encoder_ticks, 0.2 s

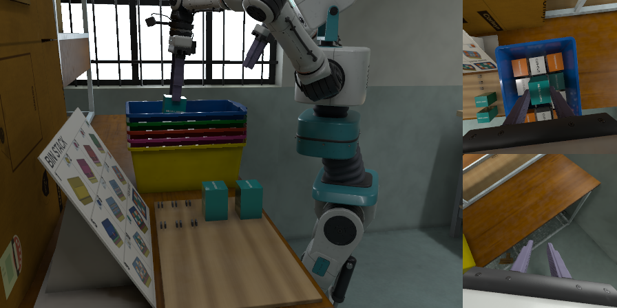R joints 145 73 -106 115 106 -94 57, 425 -328 1208, 45 9 -89, -20 -96 -20, 38. L joints -25 135 38 97 -56 86 64, 450 327 1160, 9 6 -99, 55 -84 0, 51. Torso joints 388. Base. Camera -95 1447 1330, 30 -91 -27, -95 -32 2
3695,2881,846,3355,3253,984,2700,38,1762,3581,2476,3151,1413,3025,2780,51,388,0,0,2048

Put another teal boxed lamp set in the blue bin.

3695,2881,845,3355,3253,984,2700,38,1752,3574,2465,3169,1401,3001,2788,45,388,0,0,2048
